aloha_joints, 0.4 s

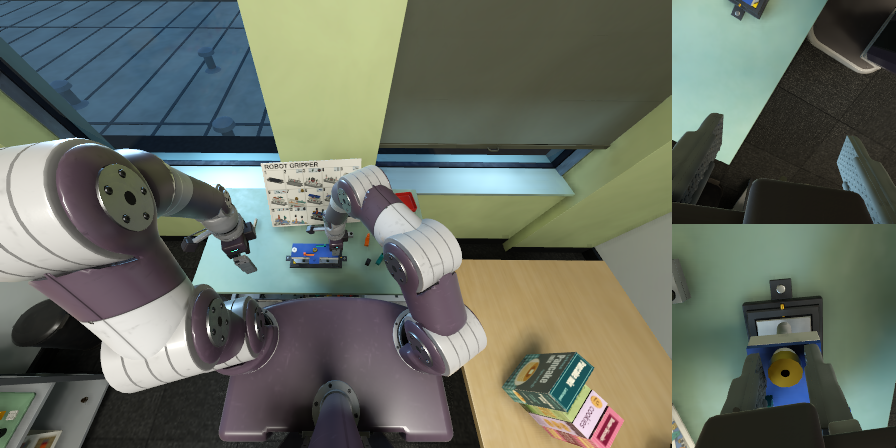R joints -29 46 37 78 -1 19 115, 408 4 104, 0 0 -100, -100 -9 0, 33. L joints 14 -7 20 135 0 33 -85, 275 245 348, 0 0 -100, -94 -33 0, 94. Torso joints 834. Base. Head 0 58. Camera 11 1 916, 53 0 -85, 0 -100 0
[0.253, -0.129, 0.345, 2.360, -0.002, 0.569, -1.481, 1.00, -0.508, 0.802, 0.646, 1.362, -0.012, 0.332, 2.001, 0.35, 0.834, 0.000, 0.000, 0.000, 0.001, 1.007]

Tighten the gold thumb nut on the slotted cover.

[0.253, -0.129, 0.345, 2.360, -0.002, 0.569, -1.481, 1.00, -0.502, 0.799, 0.649, 1.362, 0.012, 0.332, 1.026, 0.35, 0.834, 0.000, 0.000, 0.000, 0.001, 1.007]
